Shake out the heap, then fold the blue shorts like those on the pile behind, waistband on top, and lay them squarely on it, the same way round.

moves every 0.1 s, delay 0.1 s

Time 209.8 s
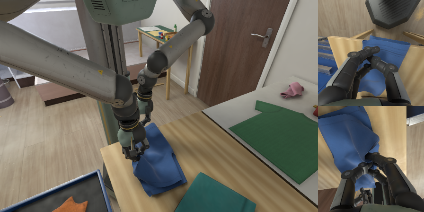C537 R476635350508600504404509473000t500494644i523493641m500510648r477493642e417517320 L473639390481598490587521545000t500498642i523511641m500489649r477510642e540540443

R495513499501500497500 L497507499
R496510500501500498500 L498505500t500507503i500485505m500507497r500485505
R498506500 L499503501
R499502501500500499500 Li500488504r500488504
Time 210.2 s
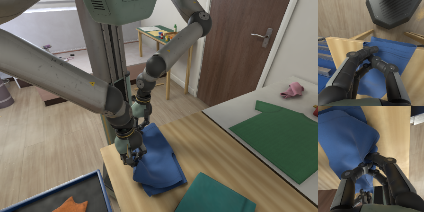C537 R474641349512599506405513473000t500495644i523492641m500510649r477492641e415518321 L472642390481598490587522545000t500502643i523504644m500489649r477504644e538542442

Lt500499500i500497501m500508497r500497501
Lt500497499i500501500m500508497r500501500
Lt500499500i500500501m500506498r500500501
Lt500501500i500499500r500499500
Li500499500r500499500
Lm500505498
Lm500505498
Lt500499500
hold
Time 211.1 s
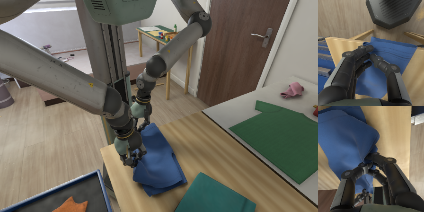C537 R474641349513599506405514473000t500495644i523492641m500510649r477492641e414518321 L472642390481598490587522545000t500506644i523497646m500492649r477497646e538542442

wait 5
Lt500500499
hold
hold
Lt500498500i500501500r500501500
Lt500498500
Lm500505498
Lt500499500m500504498
Li500499500r500499500
Lt500500499
hold
Lt500499499i500501500r500501500
Lm500505498
hold
L500496501t500500499i500499500m500503498r500499500
L500492501t500502500i500497500m500502498r500497500
L500488501t500507501i500492500m500497499r500492500
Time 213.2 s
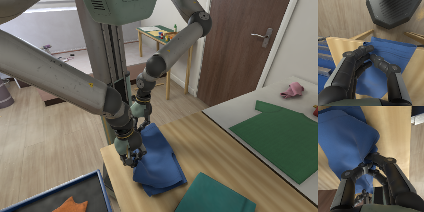C537 R474641349513599506405514473000t500495644i523492641m500510649r477492641e414518321 L472641390481598490587522545000t500506644i523497646m500492648r477497646e538542442

L501485502t500504501i500496500m500500499r500496500
L502482502t500506501i500494501m500497500r500494501
L502481502t500503501i500497501m500498500r500497501
L503480503500501499500t500506500i500494500m500495500r500494500
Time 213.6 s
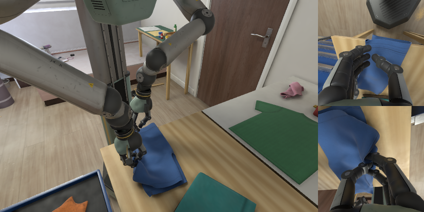C537 R474641349513599506405514473000t500495644i523492641m500510649r477492641e414518321 L473634390481598490587522545004t500512645i523491647m500490647r477491647e540540442

L505479504500502498500t500501500i500498500m500499500r500498500
L509479504500503497500t500504500i500496500m500496500r500496500
L513479504499503497500t500501500i500498500m500499500r500498500e510484497
L518479505499504497500t500505500i500495500m500495500r500495500e514482499
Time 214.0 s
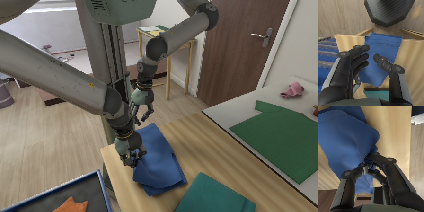C537 R474641349513599506405514473000t500495644i523492641m500510649r477492641e414518321 L476626391484598490589519542011t500515645i523487647m500487647r477487647e544536441

L522479506500504497500t500501500i500499500m500499500r500499500
L526478507500503497500t500504500i500496500m500496500r500496500
L528479507499503497500t500502500i500499500m500499500r500499500
L528480507499503497500t500505500i500495500m500495500r500495500e520472505
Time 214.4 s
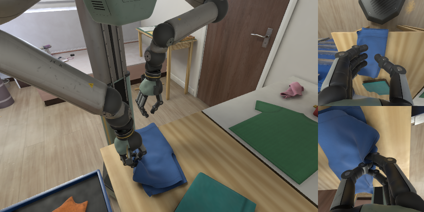C537 R474641349513599506405514473000t500495644i523492641m500510649r477492641e414518321 L486617393487599490591516537017t500518645i523484647m500483647r477484647e551528443

L527482507500503497500t500501500i500499500m500499500r500499500e518469503
L523486506t500504500i500496500m500496500r500496500e514478505
L516490505500502499500t500506500i500494500m500494500r500494500
L508494503t500510500i500490500m500490500r500490500
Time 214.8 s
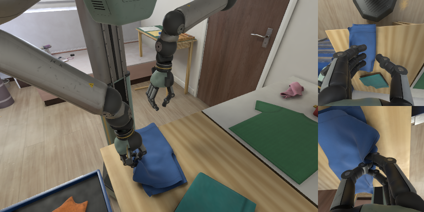C537 R474641349513599506405514473000t500495644i523492641m500510649r477492641e414518321 L497610395490599490593513534023t500521645i523480647m500480647r477480647e559517446

L502498502t500511500i500489500m500489500r500489500
hold
hold
hold
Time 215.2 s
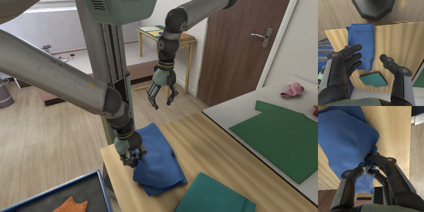C537 R474641349513599506405514473000t500495644i523492641m500510649r477492641e414518321 L499609396490599490594512533045t500532645i523469647m500469647r477469647e560516447

R500498502497499499500
R501496502494498499500
R501495503491496498500
R502494504489494497500
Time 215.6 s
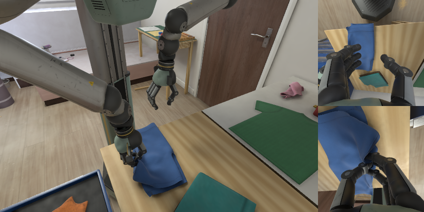C537 R475640349514599501405513470000t500495644i523492641m500510649r477492641e414518321 L499609396490599490594512533047t500533645i523468647m500468647r477468647e560516447

R501494504488494497500
R501495504488494497500
R502495504488494496500
R502494503487494496500
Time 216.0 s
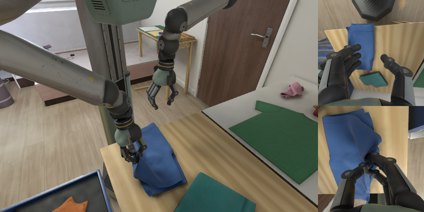C537 R475638350519597485409512459000t500495644i523492641m500511649r477492641e413519322 L499609396490599490594512533047t500533645i523468647m500468647r477468647e560516447

R501494504487494497500
R502494504488494497500
R501495503490496497500
R500496502493497498500
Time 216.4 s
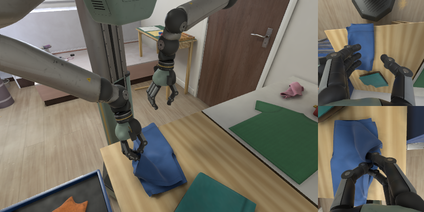C537 R476636351526592470414508450000t500495643i523492641m500511649r477492641e412522323 L499609396490599490594512533047t500533645i523468647m500468647r477468647e560516447

R500497501496498499500
R500499501
hold
hold
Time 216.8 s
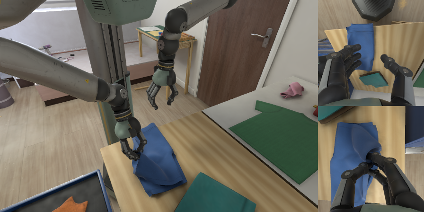C537 R476635350528590466415506448000t500495643i523492641m500511649r477492641e412523323 L499609396490599490594512533047t500533645i523468647m500468647r477468647e560516447

hold
R500498501499497500500t500516492i500500501m500482493r500501501
R500498501499494501500t500512494i500502502m500484494r500503502
R501498501498491502500t500510495i500503502m500485494r500504502
R501498501497489503500t500508496m500486495
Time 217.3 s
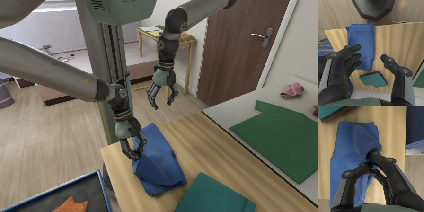C537 R477635350529590467417506444000t500495644i523493643m500511649r477493642e412522323 L499609396490599490594512533047t500533645i523468647m500468647r477468647e560516447

R501497501497488504500t500507497i500502501r500503502
R501497501497487503500t500506497i500502501m500487495
R501497501497487503500r500502501
R501497500497488503500t500505498
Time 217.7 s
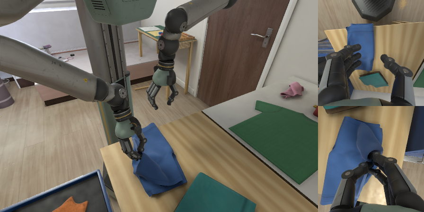C537 R478634350531590468429499430000t500495644i523496644m500511649r477497644e412521323 L499609396490599490594512533047t500533645i523468647m500468647r477468647e560516447

R501497500497488503500e503495498
R501498501497488503500i500501500m500488495e508495497
R502498502497490503500t500504498e513492494
R501498501498492502500e515491494
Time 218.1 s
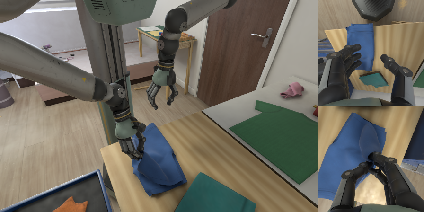C537 R478633350532590470443493418000t500495644i523497645m500511649r477498645e413519322 L498609396491599490594512533047t500533645i523468647m500468647r477468647e560516447

R500498501499496501500
R499499501
Ri500500501m500488496
Rr500501501
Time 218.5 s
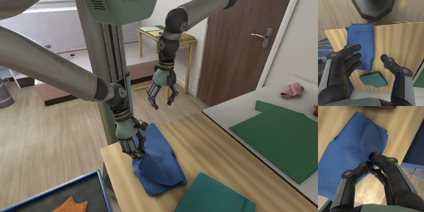C537 R479633350533590471449490414000t500495644i523498645m500511649r477498645e417517320 L499609396490599490594512533047t500533645i523468647m500468647r477468647e560516447

hold
hold
R500500502501502500500
R500502503502505500500
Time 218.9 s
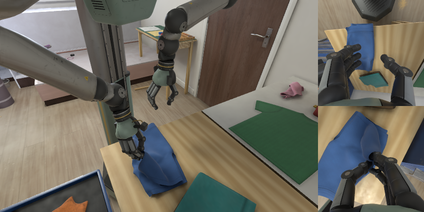C537 R478633350532590471449491415000t500494644i523498646m500510650r477499646e417517320 L499609396490599490594512533047t500533645i523468647m500468647r477468647e560516447

R501504504503509500500
R501506505504511500500
R501506506504512500500
R501506506504512500500
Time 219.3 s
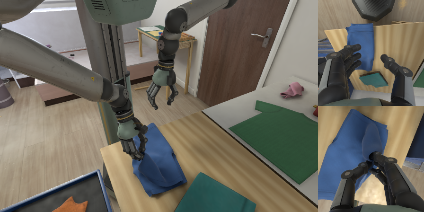C537 R479635351528591471438495422000t500494644i523498646m500510650r477499646e419518321 L499609396490599490594512533047t500533645i523468647m500468647r477468647e560516447

R501506506504511500500
R500506507504509500500
R500506508504509500500
R500507509504509501500
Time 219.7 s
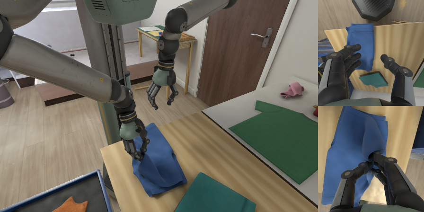C537 R479638354524593473426499432000t500494644i523498646m500510650r477499646e422522321 L499609396490599490594512533047t500533645i523468647m500468647r477468647e560516447

R501506509503509501500
R501506509503509500500
R500505509503507500500
R499503507502505500500
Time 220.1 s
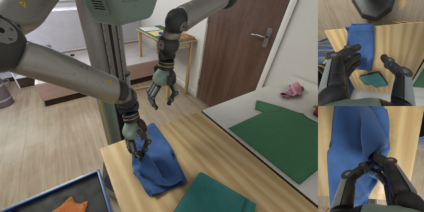C537 R479642357520595475418502443000t500495644i523498646m500510650r477499646e426526322 L499609396490599490594512533047t500533645i523468647m500468647r477468647e560516447

R500501504
hold
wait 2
R499499501t500502499i500503500m500491496r500502500
Rt500498501i500508501m500496497r500507501
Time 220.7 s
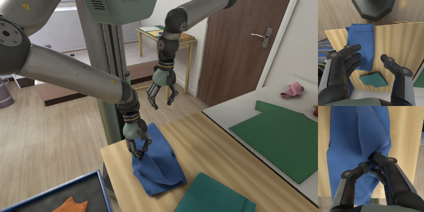C537 R479642358519595476416503446000t500494644i523498646m500510650r477499646e427527323 L499609396490599490594512533047t500533645i523468647m500468647r477468647e560516447

Rt500495501i500511501m500499497r500510501
Rt500495501
Rt500495501m500499498
hold
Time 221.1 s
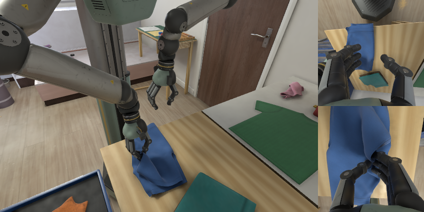C537 R479642358519595476416503446001t500491645i523507646m500510647r477507646e427527323 L499609396490599490594512533047t500533645i523468647m500468647r477468647e560516447

Rt500499500
Rt500499500i500502500m500502500r500502500
R499499500t500498500i500503500m500503500r500503500
R498499500t500499500i500502500m500502500r500502500
R498499500t500496500i500504500m500504500r500504500
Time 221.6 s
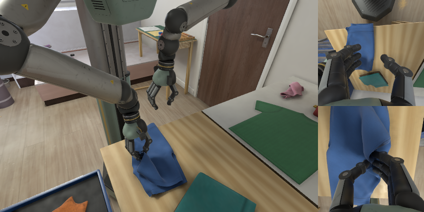C537 R479642358519595476416503446005t500488645i523510646m500510646r477510647e426527323 L499609396490599490594512533047t500533645i523468647m500468647r477468647e560516447

R498500499t500499500i500501500m500501500r500501500
R497500499t500496500i500504500m500504500r500504500
R497499498500501500500t500499500i500501500m500501500r500501500
R497497498503505500500t500495500i500504500m500504500r500505500
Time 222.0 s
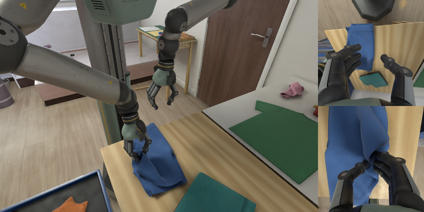C537 R478643357519595476416503446010t500485645i523513646m500513646r477513647e426526322 L499609396490599490594512533047t500533645i523468647m500468647r477468647e560516447

R498496497507509499500t500499500i500501500m500501500r500501500
R498494495508511499500t500496500i500504500m500504500r500504500
R498492493508512500500t500499500i500501500m500501500r500501500
R499491494508511500500t500496500i500504500m500504500r500504500
